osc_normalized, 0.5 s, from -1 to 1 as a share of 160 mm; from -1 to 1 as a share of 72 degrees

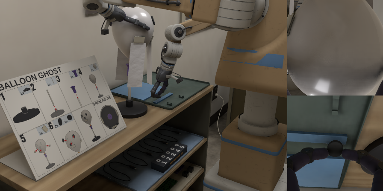R 495 -144 34, 31 1 -95, -4 100 0, 20, tips 0 -19 130, 0 18 130. L 544 -11 360, 1 -86 -51, 100 1 0, 126, tips 0 89 136, 0 -87 138. Base. Camera -241 1013 560, 53 -77 -36, -82 -57 0

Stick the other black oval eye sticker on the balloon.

[-0.014, 0.036, 0.302, 0.163, -0.111, 0.145, 0.92, 0.000, 0.000, 0.000, 0.000, 0.000, 0.000, 0.000, 0.000, 0.000, 0.000, 0.000, 0.000, -1.00, 0.000, 0.000, 0.000, 0.000, 0.009, 0.007, 0.000, 0.000, 0.000]
